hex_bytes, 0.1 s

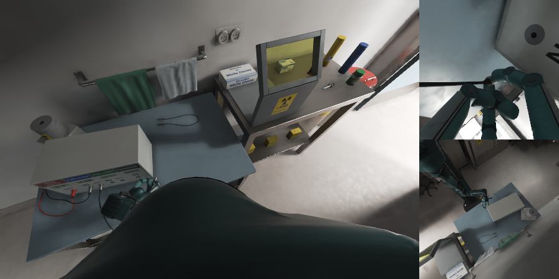R -268 748 205, 22 64 74, 18 -77 61, 21, tips 0 30 106, 12 7 149, -12 7 149. Base. Camera 793, 0 86 51, 100 0 0

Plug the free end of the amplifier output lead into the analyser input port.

81D7EC79780584B7D4F4B800800800800800800800800800800800800
